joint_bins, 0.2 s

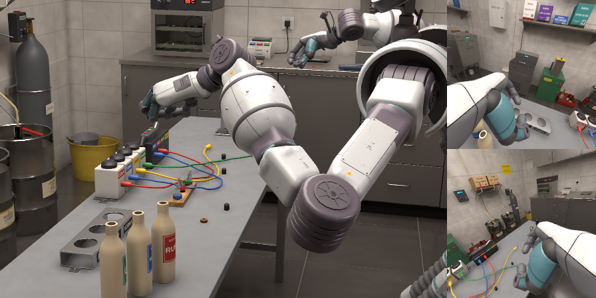R joints 114 97 -78 135 58 -63 108, 600 -424 1186, 48 43 -76, 67 -74 0, 14, tips 24 34 133, 26 82 135, 9 54 92. L joints 26 69 22 136 54 -83 95, 601 417 1180, 47 -43 -77, -67 -74 1, 14, tips 24 -34 133, 26 -82 135, 9 -55 92. Torso joints 463. Base. Camera -270 1815 1586, 43 -86 -28, -89 -46 1

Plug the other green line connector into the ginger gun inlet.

128 128 128 128 128 128 128 30 128 128 128 128 128 128 128 128 128 128 128 128 128 128 128 128 29 128 128 128 128 128 128 128 128 128 128 129 124 128
